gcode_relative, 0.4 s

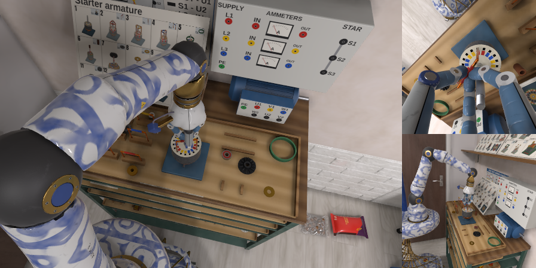R 435 -73 180, -13 -2 -99, 93 35 -13, 1, tips 0 -10 145, 6 4 143, -6 4 143. Base. Camera 120 -158 797, 48 7 -87, 22 -97 4

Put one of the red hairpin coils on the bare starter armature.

G91 G1 X0.5 Y0.3 Z-27.2 A0.7 B-1.5 C0.0 S0.0
